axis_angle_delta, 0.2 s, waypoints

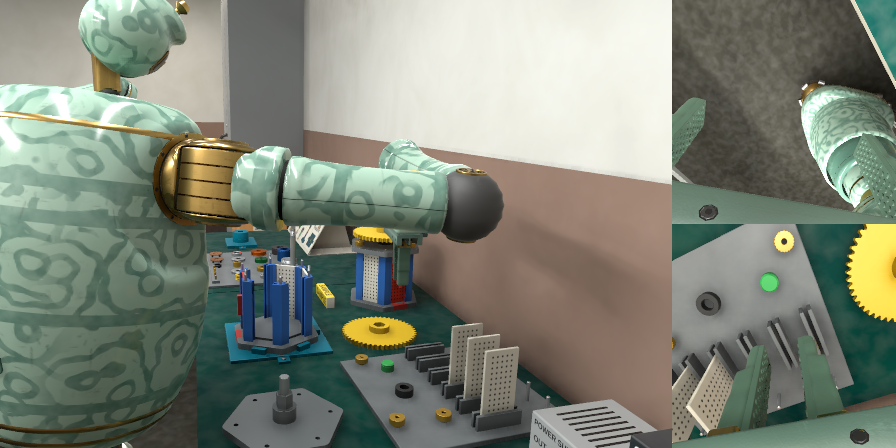R 469 -311 193, 2 0 -100, 76 65 1, 22. L 382 399 322, 0 1 -100, 0 -100 -1, 110. Base. Camera -400 -737 487, 82 54 -20, 55 -83 1

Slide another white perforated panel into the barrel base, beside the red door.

right position: -1.0 -6.5 -0.6; rotation: 0.00 0.01 1.00 4.5
left position: 0.0 0.0 0.0; rotation: 0.98 -0.20 0.02 0.1
base: 0.0 0.0 0.0
